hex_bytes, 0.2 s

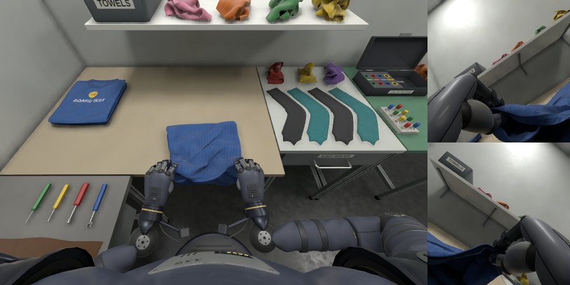R 82 499 267, -13 46 88, -7 -89 46, 0, tips 16 39 125, 22 53 126, 9 52 127, -13 47 121, -28 49 109. L -135 500 259, 13 46 88, -7 89 -46, 0, tips 15 -37 125, 22 -52 126, 1 -50 126, -12 -47 122, -27 -49 109. Base. Head 0 54. Camera 597, 0 81 58, 100 0 0

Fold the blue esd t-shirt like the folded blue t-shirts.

7F58C8839850803808FEC8008008008008008008008008008008008008008008007E674A8147BF8057FCFFF800800800800800800800800800800800800800800800800800800800800
